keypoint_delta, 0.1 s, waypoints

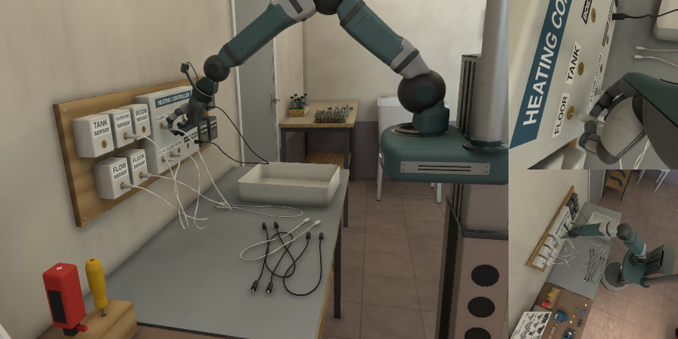R -268 219 1195, -81 47 -34, 14 73 67, 1, tips 18 34 106, 19 56 108, 7 45 65. Base. Camera 566, -2 28 96, 100 5 0

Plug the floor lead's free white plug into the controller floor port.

R497489504505510500507510500t501503499i501496498m500500499 B500500500
